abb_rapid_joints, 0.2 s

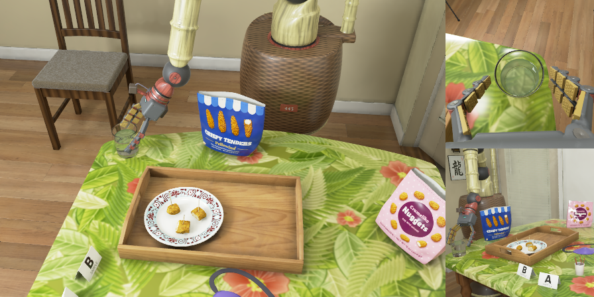R joints 45 33 35 97 -139 26 -16, 427 -517 809, 18 -60 -78, -96 -29 0, 116. Torso joints 251. Camera 1512 -92 1696, -77 -8 -64, -11 99 0
MoveAbsJ [45.4,32.5,35.2,97.3,-138.7,26.4,-16.0], vmax, fine, tool0;
g_MoveTo 116.0;
Set_torso [250.7];

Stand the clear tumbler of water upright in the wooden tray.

MoveAbsJ [45.8,33.9,35.5,95.7,-139.6,26.5,-15.4], vmax, fine, tool0;
